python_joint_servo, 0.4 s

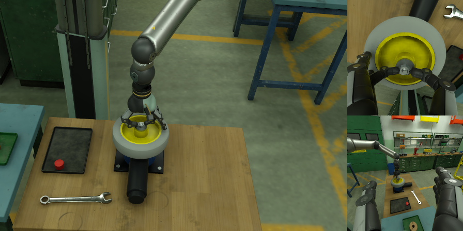R joints 48 48 -24 96 -65 42 138, 559 -124 552, 2 100 -7, 100 -1 8, 126, tips 0 -75 145, 23 74 147, 0 74 147, -23 74 147. L joints 90 68 -113 97 -67 -3 -123, 466 450 171, -1 0 -100, 49 -87 -1, 21, tips 0 20 128, 23 -79 145, 0 -18 131, -23 -80 145. Torso joints 894. Camera 1364 672 1108, -72 -9 -69, -21 97 9
right.servo_j([0.845, 0.835, -0.413, 1.668, -1.128, 0.735, 2.416])
right.gripper.move(0.126)
right.move_thumb(0.000, -0.075, 0.145)
right.move_index(0.023, 0.074, 0.147)
right.move_middle(0.000, 0.074, 0.147)
right.move_ring(-0.023, 0.074, 0.147)
left.servo_j([1.568, 1.191, -1.978, 1.684, -1.169, -0.048, -2.146])
left.gripper.move(0.021)
left.move_thumb(0.000, 0.020, 0.128)
left.move_index(0.023, -0.079, 0.145)
left.move_middle(0.000, -0.018, 0.131)
left.move_ring(-0.023, -0.080, 0.145)
torso.move(0.894)

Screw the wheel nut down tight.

right.servo_j([0.846, 0.835, -0.412, 1.669, -1.129, 0.735, 2.418])
left.servo_j([1.551, 1.193, -1.953, 1.686, -1.182, -0.059, -1.558])
left.gripper.move(0.026)
left.move_thumb(0.000, 0.022, 0.128)
left.move_index(0.023, -0.100, 0.131)
left.move_middle(0.000, -0.021, 0.130)
left.move_ring(-0.023, -0.100, 0.131)
torso.move(0.893)
